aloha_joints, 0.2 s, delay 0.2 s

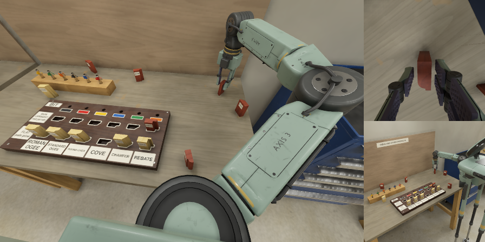R joints 49 110 -93 75 -70 92 60, 813 -104 66, 0 0 -100, -56 -83 0, 33. Torso joints 606. Base. Head 9 52. Camera 231 11 469, 61 9 -78, 15 -99 0
[0.855, 1.915, -1.617, 1.317, -1.230, 1.611, 1.050, 0.28, 0.606, 0.000, 0.000, 0.000, 0.150, 0.900]

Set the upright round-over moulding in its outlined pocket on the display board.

[0.857, 1.905, -1.625, 1.329, -1.237, 1.597, 1.056, 0.00, 0.606, 0.000, 0.000, 0.000, 0.150, 0.899]
